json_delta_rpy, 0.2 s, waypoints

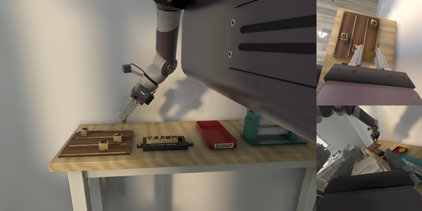R 289 -180 1045, 45 89 -7, 83 -45 -33, 94. L 554 297 888, 6 65 -76, 100 -8 1, 37. Base. Camera -119 276 1119, 95 -14 -29, -15 -99 -1

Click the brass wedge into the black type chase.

{"right": {"position": {"x": -0.2, "y": -0.3, "z": 0.0}, "rotation": {"roll": -0.1, "pitch": 0.0, "yaw": 0.0}}, "left": {"position": {"x": -22.4, "y": -39.3, "z": 6.3}, "rotation": {"roll": -0.6, "pitch": 0.5, "yaw": 0.9}, "grip": 0.00}}
